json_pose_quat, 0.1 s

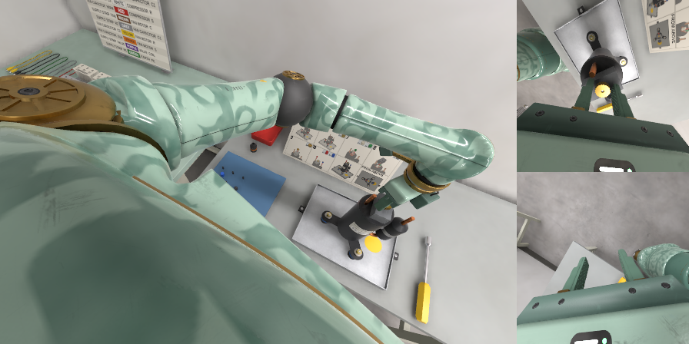R 327 -514 321, -19 -31 -93, -87 50 1, 55. L 438 -47 274, 1 0 -100, 92 -38 0, 32. Base. Head 44 59. Camera 75 48 747, 37 36 -86, 69 -72 0
{"right": {"position": [0.327, -0.514, 0.321], "rotation": [0.165, 0.493, -0.850, 0.087], "gripper": 0.055}, "left": {"position": [0.438, -0.047, 0.274], "rotation": [0.000, 0.832, 0.555, 0.004], "gripper": 0.032}, "base": [0.000, 0.000, 0.000], "head": [0.768, 1.030]}

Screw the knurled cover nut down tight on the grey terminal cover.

{"right": {"position": [0.327, -0.515, 0.320]}, "left": {"position": [0.436, -0.050, 0.273], "rotation": [0.004, 0.676, 0.737, 0.000]}, "head": [0.766, 1.029]}
